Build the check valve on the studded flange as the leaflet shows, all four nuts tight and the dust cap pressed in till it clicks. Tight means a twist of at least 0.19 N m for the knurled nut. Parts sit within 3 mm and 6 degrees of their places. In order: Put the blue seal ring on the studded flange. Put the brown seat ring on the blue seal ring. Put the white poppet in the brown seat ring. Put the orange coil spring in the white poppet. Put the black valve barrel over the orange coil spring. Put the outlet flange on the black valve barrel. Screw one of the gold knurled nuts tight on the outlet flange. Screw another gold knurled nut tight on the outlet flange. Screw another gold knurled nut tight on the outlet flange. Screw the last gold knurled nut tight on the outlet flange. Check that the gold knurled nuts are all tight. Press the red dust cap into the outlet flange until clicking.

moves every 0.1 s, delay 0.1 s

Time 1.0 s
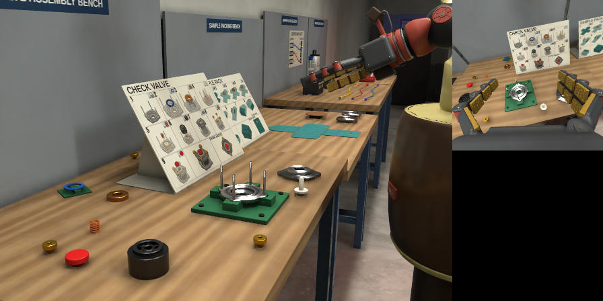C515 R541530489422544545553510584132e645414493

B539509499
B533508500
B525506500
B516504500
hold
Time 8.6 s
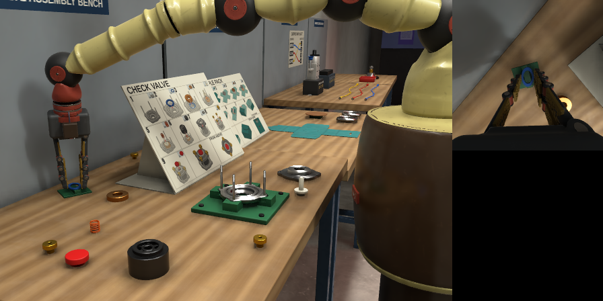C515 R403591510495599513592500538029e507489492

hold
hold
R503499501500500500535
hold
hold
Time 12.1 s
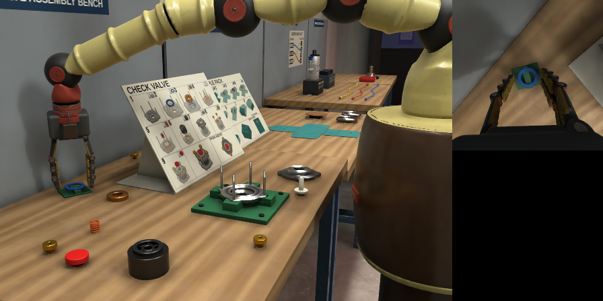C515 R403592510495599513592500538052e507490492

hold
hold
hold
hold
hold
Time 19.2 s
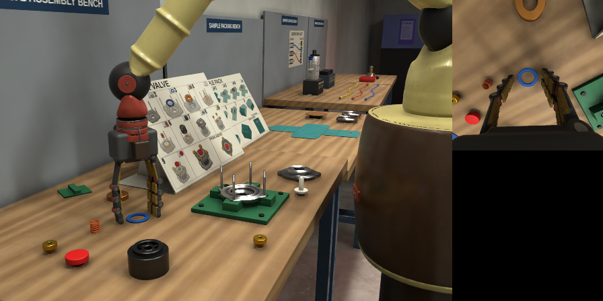C515 R451596469500600500582500557067e525451475

hold
R501499501
R501498501500500500490
R501498501500500500490
R501498501500500501471
hold
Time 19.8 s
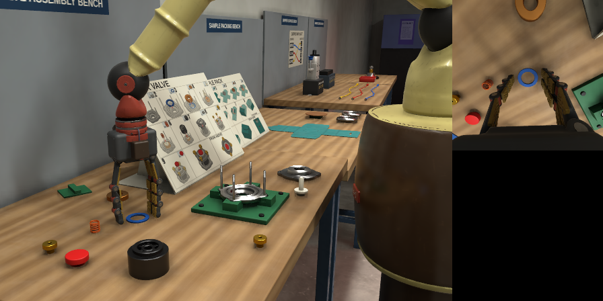C515 R451596469500600500582500557066e525450475

hold
R501498500
hold
hold
hold
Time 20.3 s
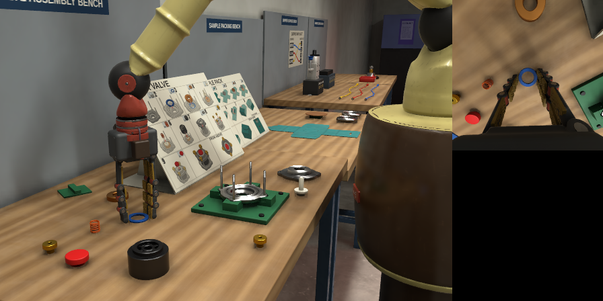C515 R451595469500600500582500557039e525450475

hold
hold
hold
R501493501499500500497
R501487501500500500508
R501482501500500500500
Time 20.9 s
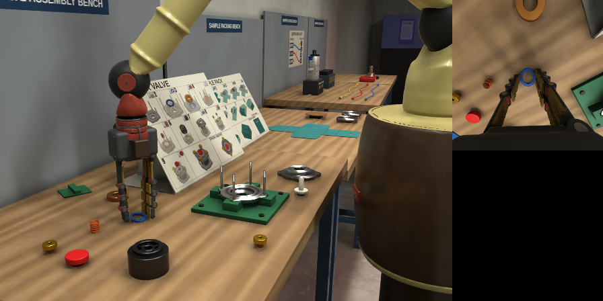C515 R451592469500600500582500557038e526449475

R502484501
R502489501500500500510
hold
hold
R501499501500500500491
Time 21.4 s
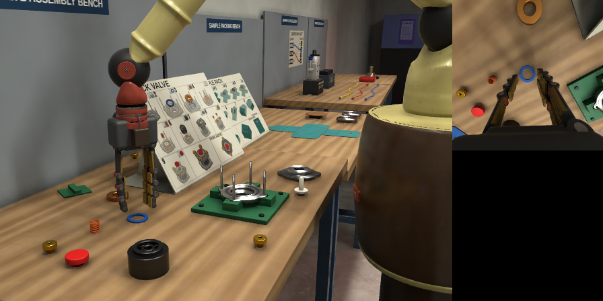C515 R451589469500600500582500557047e527446475

hold
hold
hold
hold
hold
hold
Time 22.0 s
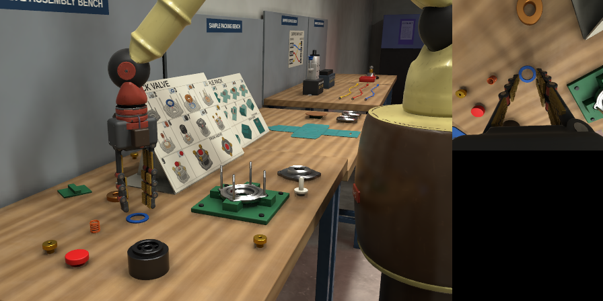C515 R451589469500600500582500557037e527446475

hold
R501498500499500500522
hold
R501498501500500500500
hold
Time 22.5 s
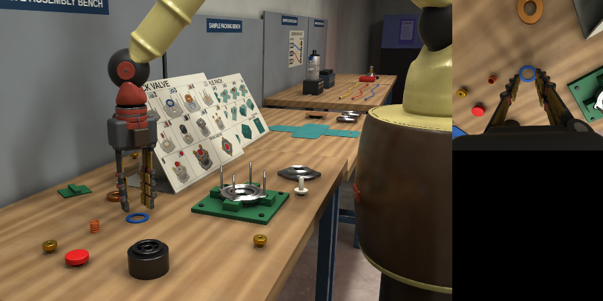C515 R451589469500600500582500557037e527446475

hold
hold
hold
hold
R501502501
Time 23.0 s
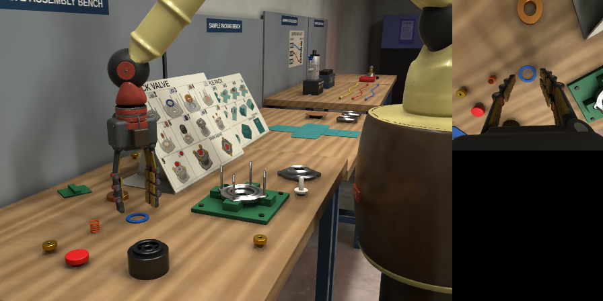C515 R451589469500600500582500557059e527446475

R501508500
R501512500
R501510500
R501507501
R501505501
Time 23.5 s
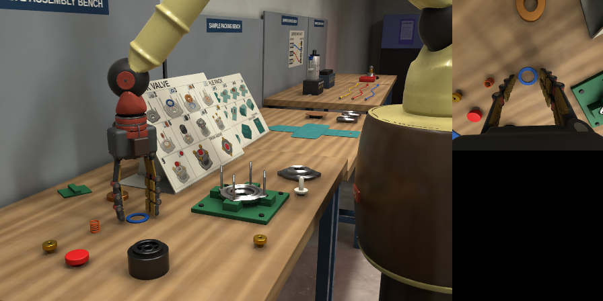C515 R451595469500600500582500557059e525450475

R501502501
hold
hold
hold
R501499501500500500484
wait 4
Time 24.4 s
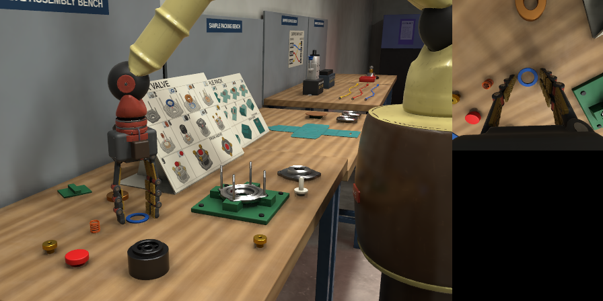C515 R451595469500600500582500557058e525450475

hold
hold
hold
hold
hold
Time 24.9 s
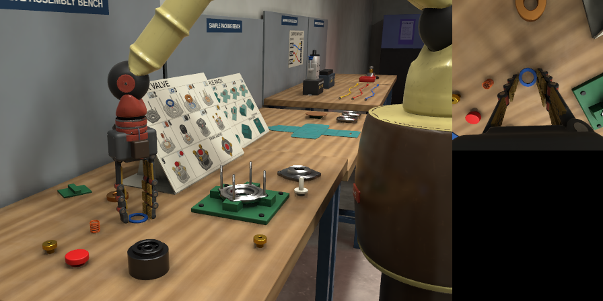C515 R451595469500600500582500557044e525450475

R502498500
R502497500
R501495501
R501493501
R501491501
R501491501
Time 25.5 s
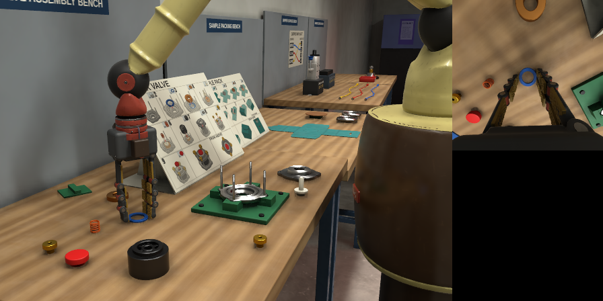C515 R451594468500600500582500557043e525449475

R501490501
R501490501
R501492501
hold
hold
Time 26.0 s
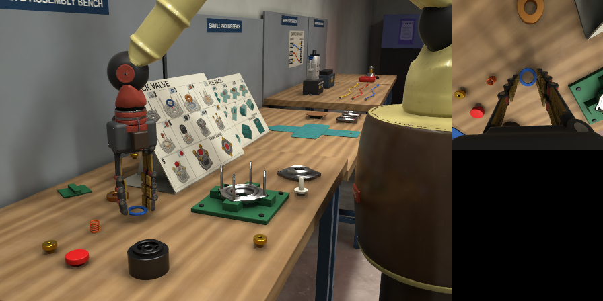C515 R451590469500600500582500557043e526447475

hold
hold
R504486501500501500500
R508474503500502500500
R518463507499504501500
R532461512499505500500
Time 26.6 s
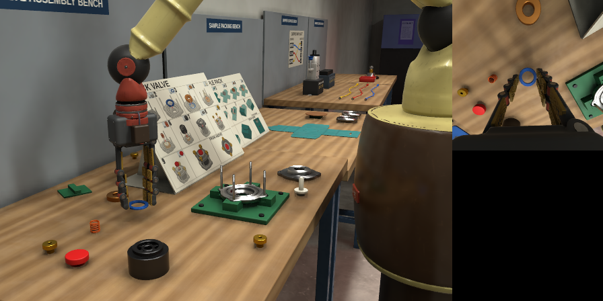C515 R453584469500600500583500555043e531439476

R545463516500505500500
R553469520500506499500
R558475521500507499500
R559480522500507499500
R560485522500507499500
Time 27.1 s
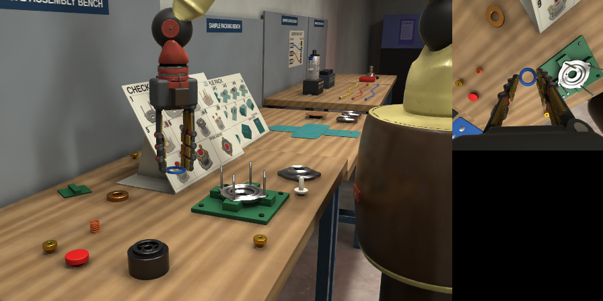C515 R478568478499600499589502546043e552419481

R560490522500507498500
R557496521500507498500
R549502518501506499500
R534510513501505499500
R519514507500504499500
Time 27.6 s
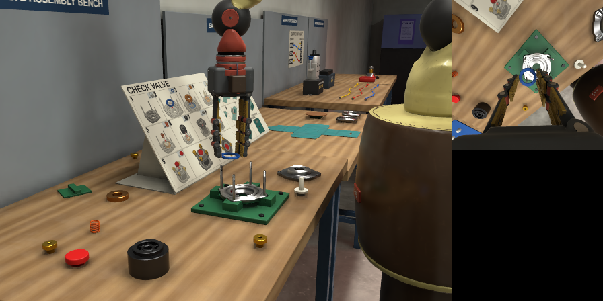C515 R507566488499600500594501534043e567411485

R508510503
R502503502
hold
hold
hold
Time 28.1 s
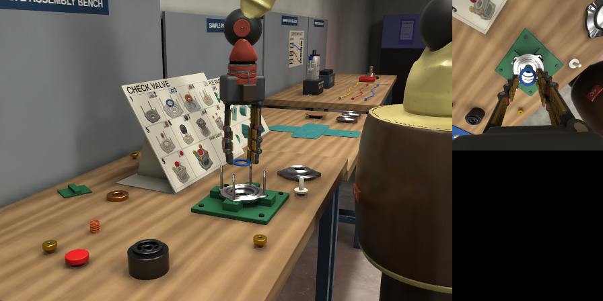C515 R509569489500600499595501532043e566412486

hold
hold
R501510500
R502521500
R503529500500500499500
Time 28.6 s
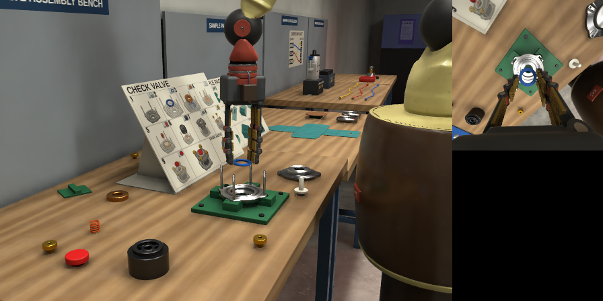C515 R509574489500600499595500533043e563415486

R502528500
R503522500
R503515500
R502510500
R502508501
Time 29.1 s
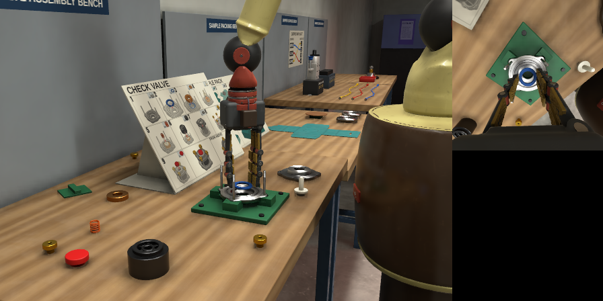C515 R509585488501600499595499533043e556422486

R501504501
hold
hold
hold
hold
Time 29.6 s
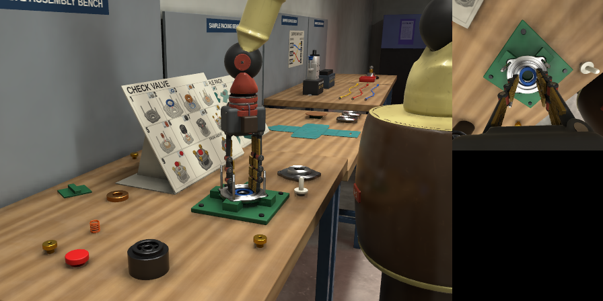C515 R509587489501600500595500532043e555423486

R501499501500500500509
hold
hold
hold
hold
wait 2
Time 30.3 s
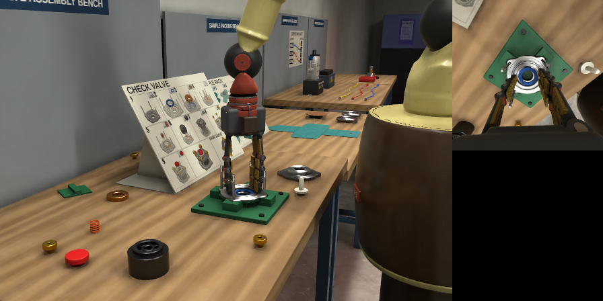C515 R509587489501600500595500532052e555423486

hold
R501486501e508494499
R501473501e516487498
R501461501e524480498
R501458500501499501500
R493463497506497504500
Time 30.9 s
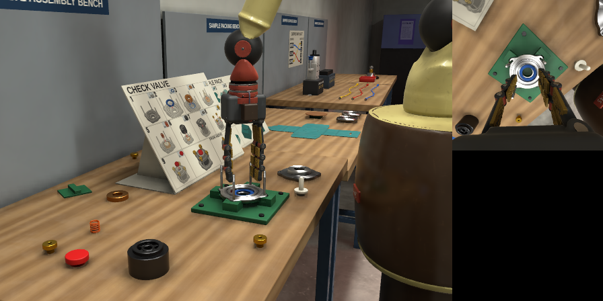C515 R509575489500600500595500533052e565415485

R486472493511495506500
R481483488516495509500
R477489486518496511500
R476492485520497513500
R475492486521498514500
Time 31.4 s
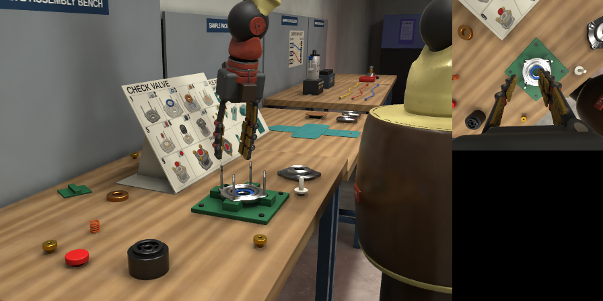C515 R499564483483595527591505541052e573414475

R473493486521497514500
R468493486521497514504
R459495487522496513500
R451497490522495510513
R444501496518494505500
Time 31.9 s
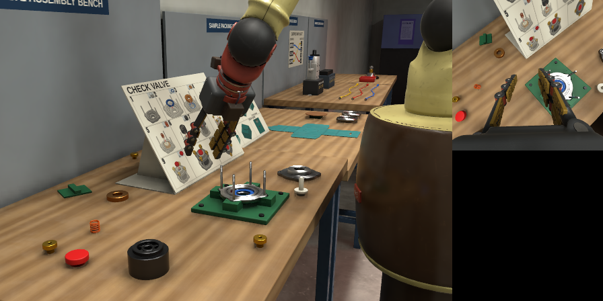C515 R479562476461572558587507549054e566429461

R441505503512493499518
R442510514502493492500e458524503
R447513522493494487500e461517516
R457514526486494485500
R466515526481495484500
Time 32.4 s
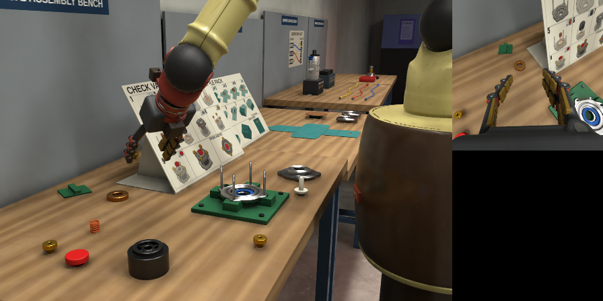C515 R452567480465575557582494558072e546439464

R474514525479496485500
R477514524478496485500
R481515523478496486500
R481517523478496487500
R484519521480496488500
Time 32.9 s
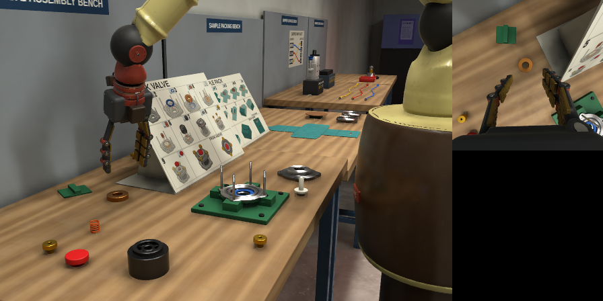C515 R439575492486596524576495565072e529443481

R486521518482495489500
R491521512487495493500
R496519507492496496500
R500511503496497499500
R501503501
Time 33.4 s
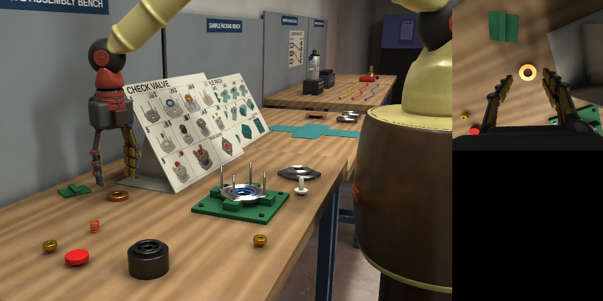C515 R433586499501600501571499571072e520456491

hold
hold
hold
R501506501
R502514501
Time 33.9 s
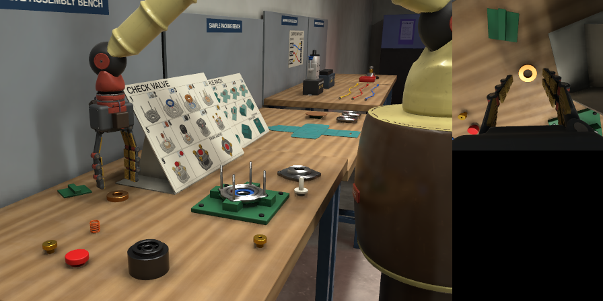C515 R433587499500600500570500571072e519457491

R502518501
R502515501500501500500
R502508500
R502502500
hold
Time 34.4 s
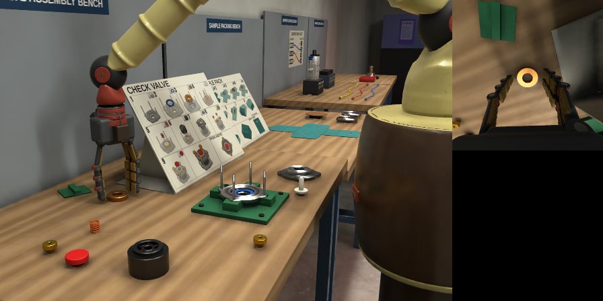C515 R433594499500600500571500570072e518461491

R501498501500500500470
hold
hold
hold
hold
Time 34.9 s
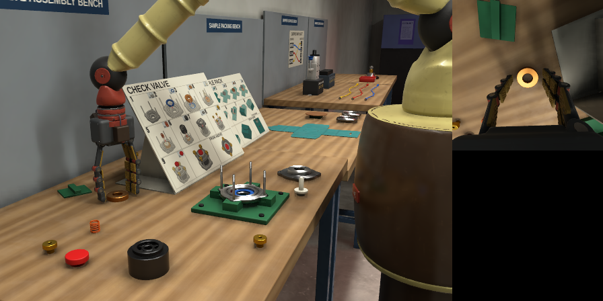C515 R433594499500600500571500570068e518462491

hold
hold
hold
hold
hold
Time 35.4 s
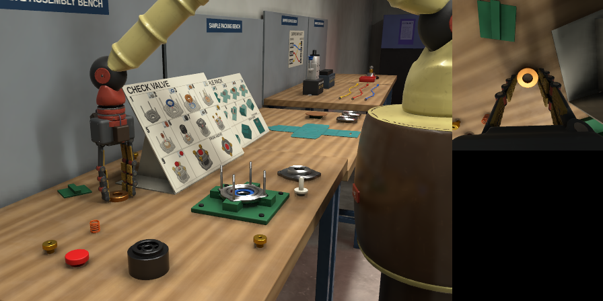C515 R433594499500600500571500570050e518462491

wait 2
R504486498500501500500
R508474493500503500500
R516464482500505501500
R527463471500506500500
R537465463500506500500
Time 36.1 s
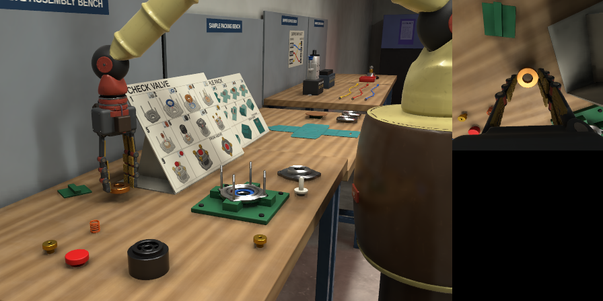C515 R437585494499600500575500567050e524449487

R542469460499505499500
R549474464499506499500
R554477471499508498500
R560479480499509498500
R563481489500509499500
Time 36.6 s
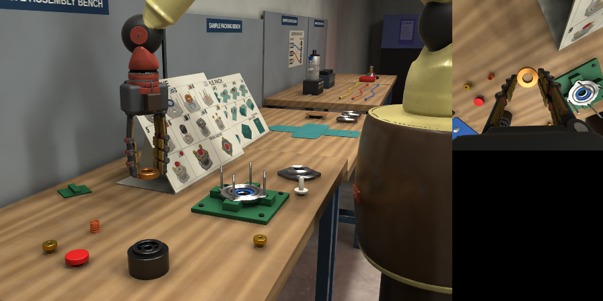C515 R462571476499600500582501557050e542427479

R565485500500509499500
R565489510499509498500
R562493522499508498500
R558497530500507499500
R552503532500507499500
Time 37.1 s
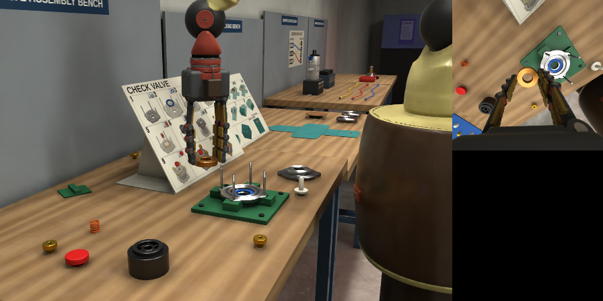C515 R495565480499600500590501544050e563414482

R544510528500507498500
R526521518501505498500
R510530507501503499500
R500531501
R500525500
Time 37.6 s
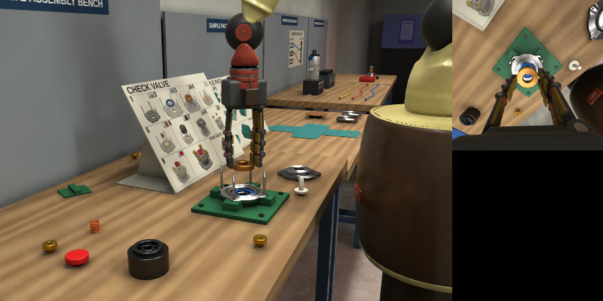C515 R509576489501600500594500535050e561418486

R502512501
hold
hold
hold
hold
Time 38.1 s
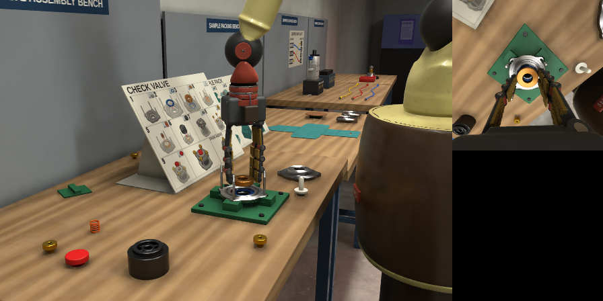C515 R509581489500600500594500535050e560419486

hold
hold
R501503500
R501508500
R500510500
